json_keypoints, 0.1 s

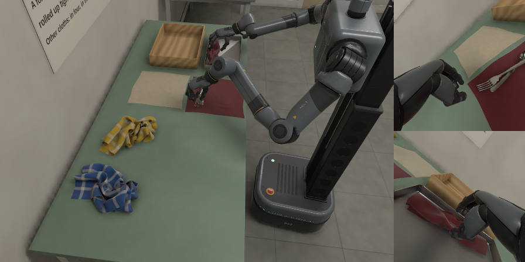R 599 -376 58, 32 6 -95, 93 17 33, 45, tips 17 16 123, 26 77 125, 6 77 124, -15 78 121. L 593 128 97, 1 0 -100, -100 -7 -1, 18, tips 17 -29 124, 25 -64 125, 6 -64 125, -13 -40 66. Base. Camera 361 1114 963, 16 -66 -73, -97 -24 1
{"right": {"points": [560.2, -383.4, 171.5, 568.5, -381.2, 47.5, 628.8, -370.3, 68.6], "thumb": [16.9, 16.0, 123.3], "index": [26.3, 77.2, 125.1], "middle": [5.6, 77.5, 124.4], "ring": [-15.4, 77.9, 120.7]}, "left": {"points": [592.1, 127.6, 216.6, 573.7, 126.4, 96.4, 611.8, 129.0, 96.7], "thumb": [16.7, -29.5, 123.5], "index": [25.1, -64.4, 124.6], "middle": [5.6, -63.8, 124.9], "ring": [-13.1, -40.5, 66.5]}, "base": [0.0, 0.0, 0.000]}

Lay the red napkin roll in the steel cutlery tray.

{"right": {"points": [569.9, -379.2, 188.9, 566.0, -378.9, 64.6, 628.6, -367.6, 79.8], "thumb": [16.8, 16.0, 123.3], "index": [26.2, 76.8, 125.1], "middle": [5.6, 77.9, 124.3], "ring": [-15.7, 78.2, 121.4]}, "left": {"points": [592.2, 127.3, 216.5, 573.8, 126.1, 96.4, 611.9, 128.8, 96.6], "thumb": [16.7, -29.6, 123.5], "index": [25.2, -64.2, 124.5], "middle": [5.6, -63.7, 124.9], "ring": [-13.3, -40.3, 66.0]}}
